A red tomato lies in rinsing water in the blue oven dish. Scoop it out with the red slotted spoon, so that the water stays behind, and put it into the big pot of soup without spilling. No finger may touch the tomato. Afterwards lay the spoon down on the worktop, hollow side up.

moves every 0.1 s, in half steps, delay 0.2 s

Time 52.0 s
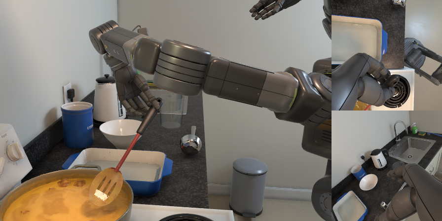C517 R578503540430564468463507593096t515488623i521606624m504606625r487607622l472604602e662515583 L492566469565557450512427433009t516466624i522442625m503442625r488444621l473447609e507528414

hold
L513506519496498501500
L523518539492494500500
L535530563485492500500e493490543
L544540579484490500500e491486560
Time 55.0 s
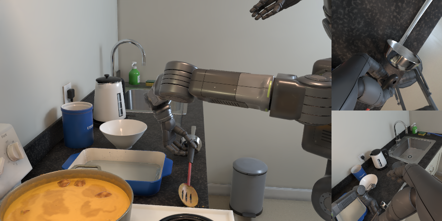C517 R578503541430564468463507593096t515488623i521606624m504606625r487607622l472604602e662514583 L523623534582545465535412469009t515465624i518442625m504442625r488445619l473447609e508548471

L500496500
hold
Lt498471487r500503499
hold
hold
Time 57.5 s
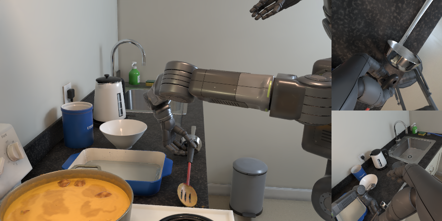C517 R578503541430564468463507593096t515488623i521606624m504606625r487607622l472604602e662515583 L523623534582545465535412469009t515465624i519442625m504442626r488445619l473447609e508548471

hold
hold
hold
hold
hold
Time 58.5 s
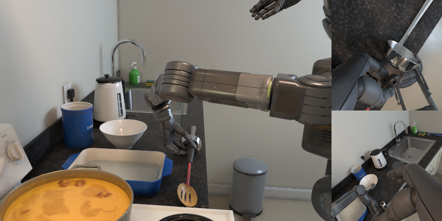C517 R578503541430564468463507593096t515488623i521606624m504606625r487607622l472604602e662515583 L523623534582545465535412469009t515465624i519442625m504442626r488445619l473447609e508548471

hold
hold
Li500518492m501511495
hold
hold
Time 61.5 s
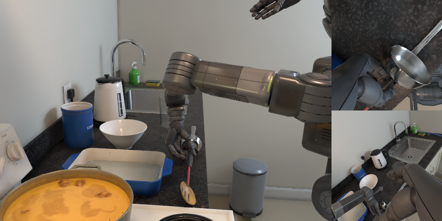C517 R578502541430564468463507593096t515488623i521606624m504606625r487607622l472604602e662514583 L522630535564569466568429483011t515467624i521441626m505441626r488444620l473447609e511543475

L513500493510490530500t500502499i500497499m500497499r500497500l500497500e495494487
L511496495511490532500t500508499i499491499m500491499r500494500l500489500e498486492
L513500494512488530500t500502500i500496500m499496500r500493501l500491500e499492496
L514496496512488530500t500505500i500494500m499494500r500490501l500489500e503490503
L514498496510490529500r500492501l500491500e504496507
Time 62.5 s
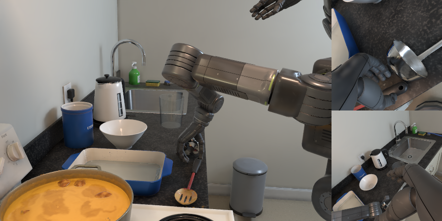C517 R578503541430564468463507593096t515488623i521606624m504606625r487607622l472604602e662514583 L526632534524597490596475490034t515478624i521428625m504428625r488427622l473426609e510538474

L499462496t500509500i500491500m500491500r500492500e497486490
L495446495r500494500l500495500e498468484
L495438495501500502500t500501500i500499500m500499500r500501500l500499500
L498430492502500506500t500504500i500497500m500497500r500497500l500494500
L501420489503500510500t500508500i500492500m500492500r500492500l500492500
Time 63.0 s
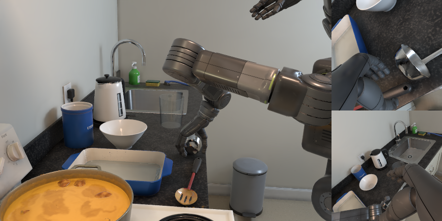C517 R578503541430564468463507593096t515488623i521606624m504606625r487607622l472604602e662514583 L526624533517598493598483491054t515487624i521419625m504418625r488418622l473419609e511535474

L505410486506500513500
L507404486507500517500e511440479
L508404483505500519500e516438481
L509410485505500517500l500498500e516444483
L507430488504500514500
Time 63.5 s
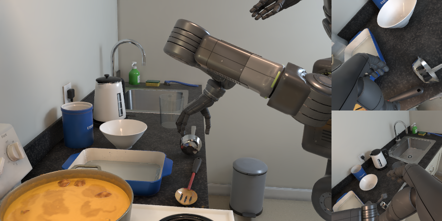C517 R578503541430564468463507593096t515488623i521606624m504606625r487607622l472604602e662514583 L525603531505600497599494491069t514495624i521411625m504411625r488411622l472410609e512522468

L504454491503498510500
L501478496
hold
hold
hold
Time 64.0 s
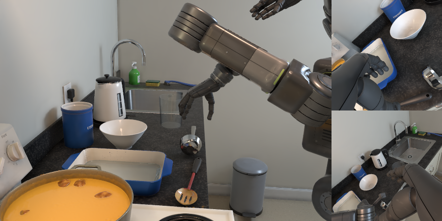C517 R578503541430564468463507593096t515488623i521606624m504606625r487607622l472604602e662514583 L526590529496600500600504492070t515495624i521411625m504411625r488411622l473410609e515513465

L503498497
hold
hold
hold
hold
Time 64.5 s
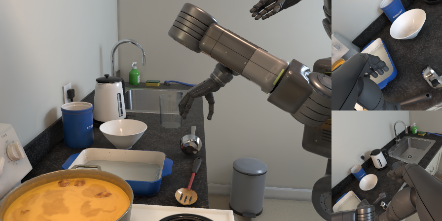C517 R578503541430564468463507593096t515488623i521606624m504606625r487607622l472604602e662514583 L526590529497600499600503492070t515495624i521411625m504411625r488411622l473410609e515513465

hold
hold
hold
hold
hold
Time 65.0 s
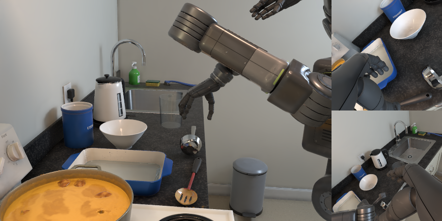C517 R578503541430564468463507593096t515488623i521606624m504606625r487607622l472604602e662514583 L526590529497600499600503492070t515495624i521411625m504411625r488411622l473410609e515513465

hold
hold
hold
hold
hold
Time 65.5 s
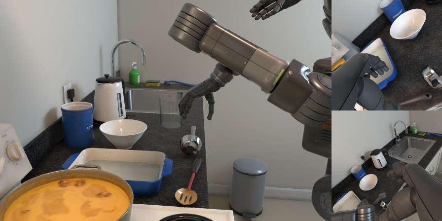C517 R578503541430564468463507593096t515488623i521606624m504606625r487607622l472604602e662514583 L526590529497600499600503492070t515495624i521411625m504411625r488411622l473410609e515513465

hold
hold
hold
hold
hold
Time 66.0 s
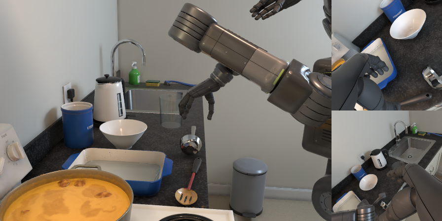C517 R578503541430564468463507593096t515488623i521606624m504606625r487607622l472604602e662514583 L526590529497600499600503492070t515495624i521411625m504411625r488411622l473410609e515513465

hold
hold
hold
hold
hold
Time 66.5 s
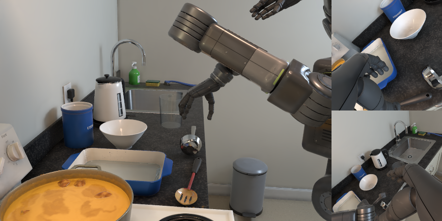C517 R578503541430564468463507593096t515488623i521606624m504606625r487607622l472604602e662514583 L526590529497600499600503492070t515495624i521411625m504411625r488411622l473410609e515513465

done
